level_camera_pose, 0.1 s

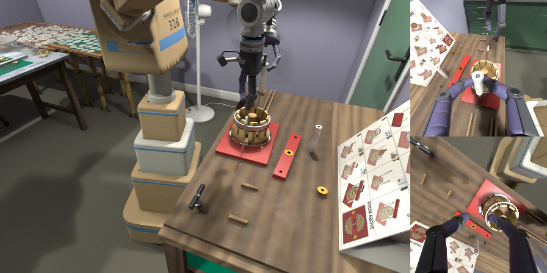R 116 345 619, 0 100 1, -13 -1 99, 34, tips 0 -26 146, 0 25 147. L 204 322 814, -13 62 -77, -99 0 17, 13, tips 0 14 146, 0 -15 146. Base. Camera 1394, 0 61 79, 100 0 0
R529586405500600501487499599034t500500500i500500500 L551580454487562423401500517013t500500500i500500500 B500500500

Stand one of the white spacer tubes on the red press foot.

L551582454486562422401500517000t500490496i500515494
